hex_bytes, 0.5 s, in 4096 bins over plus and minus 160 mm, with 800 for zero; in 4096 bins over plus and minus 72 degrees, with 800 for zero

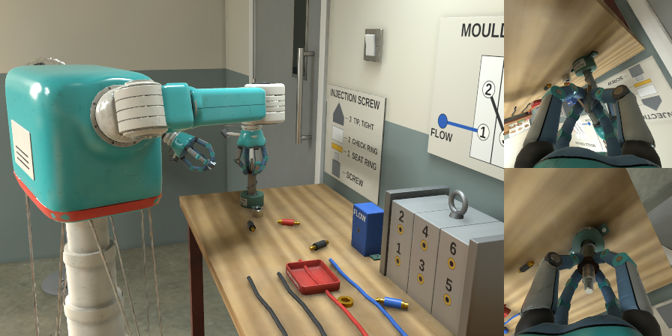R 0 411 1446, 1 100 0, 93 -1 36, 24, tips 0 -19 122, 19 0 122, 0 19 123, -19 0 122. L -131 402 1489, 80 57 -20, 5 26 96, 15, tips 0 14 120, 14 0 120, 0 -14 121, -14 0 121. Base. Camera 520, 0 27 96, 100 0 0

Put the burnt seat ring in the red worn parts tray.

809803721800800800ECF800800800800800800800800800800800800800800800800800800FF1800800800800800800800800800800800800800800800
